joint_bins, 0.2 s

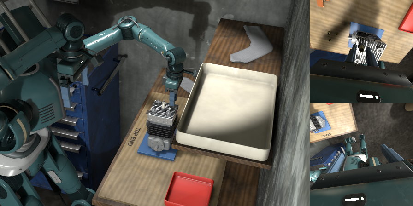R joints 164 32 -117 89 -31 110 -128, 311 -166 527, 0 0 -100, 0 -100 0, 110. L joints 112 50 -108 89 -76 89 -142, 504 285 227, 1 -1 -100, 0 -100 1, 28. Torso joints 421. Base. Camera 799 -1071 1240, -21 77 -60, 96 29 3

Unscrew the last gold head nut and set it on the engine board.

128 128 128 128 128 128 128 255 126 128 127 128 127 126 128 65 128 128 128 128
